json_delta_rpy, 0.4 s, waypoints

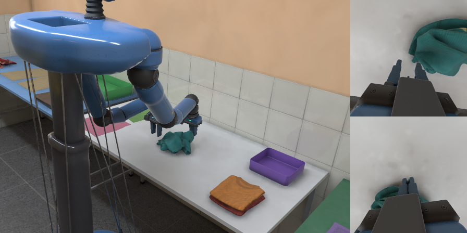R 661 -29 71, 23 3 -97, 10 -100 -1, 7. L 506 123 68, 6 0 -100, -2 -100 0, 38. Base. Camera -753 -1110 953, 69 60 -40, 67 -74 5

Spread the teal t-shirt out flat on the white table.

{"right": {"position": {"x": -4.5, "y": -29.5, "z": 55.2}, "rotation": {"roll": 3.7, "pitch": -5.2, "yaw": -11.8}}, "left": {"position": {"x": 1.7, "y": 11.9, "z": 18.6}, "rotation": {"roll": 0.2, "pitch": -3.2, "yaw": 0.0}, "grip": 0.48}, "base": {"forward": 0.0, "left": -0.1, "turn_left": 0.0}}
